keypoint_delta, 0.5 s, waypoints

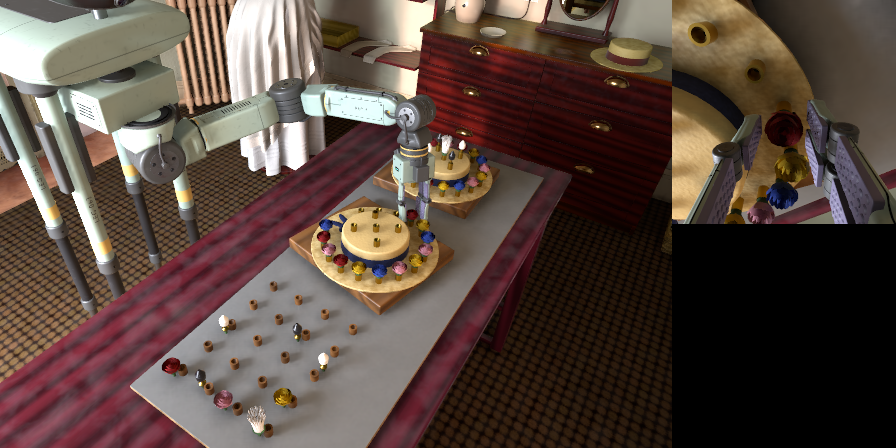R 192 742 966, 5 99 -16, 95 0 33, 37. Base. Camera 1639, 1 63 78, 100 -1 0

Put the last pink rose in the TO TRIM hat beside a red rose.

R500486499496500501504500503
